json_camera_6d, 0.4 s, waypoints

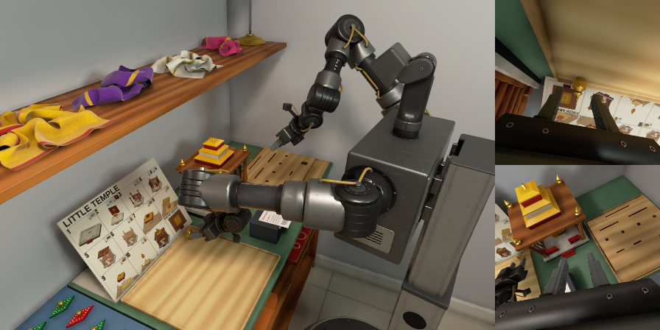R 110 -73 1252, -49 45 74, 64 -39 66, 34. L -185 242 1225, -74 31 60, -43 46 -78, 50. Base. Camera 884, 0 -86 -51
{"right": {"position": [0.110, -0.073, 1.252], "rotation": [-0.588, -0.803, 0.099, 0.642, -0.388, 0.661], "gripper": 0.034}, "left": {"position": [-0.185, 0.242, 1.225], "rotation": [0.519, 0.830, 0.206, -0.430, 0.461, -0.776], "gripper": 0.050}, "base": [0.000, 0.000, 0.000]}

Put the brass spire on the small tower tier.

{"right": {"position": [0.110, -0.073, 1.252], "rotation": [-0.588, -0.803, 0.099, 0.642, -0.389, 0.661], "gripper": 0.034}, "left": {"position": [-0.216, 0.258, 1.249], "rotation": [0.517, 0.832, 0.202, -0.438, 0.460, -0.772], "gripper": 0.050}, "base": [0.000, 0.000, 0.000]}
